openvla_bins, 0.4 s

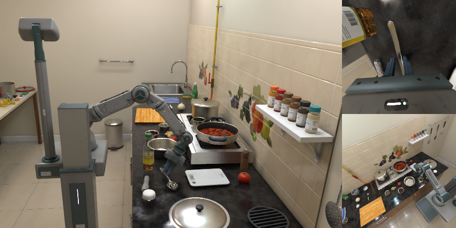R -26 328 1673, -50 86 5, 85 48 21, 20. Base. Camera 861, 3 -95 -31

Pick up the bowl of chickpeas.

137 103 124 128 128 128 47 128 128 128
